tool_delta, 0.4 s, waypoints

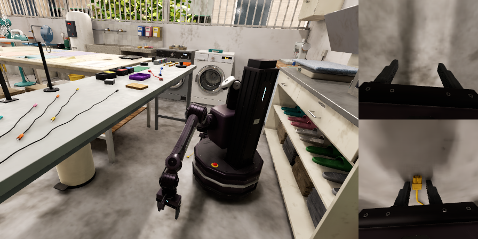R 296 1036 1590, -29 89 -35, 76 0 -64, 33. L -10 786 591, 0 100 0, -91 0 41, 84. Camera 1051, 2 43 90, 100 -6 0

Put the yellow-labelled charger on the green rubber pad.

R493498495502535503501 L500500500
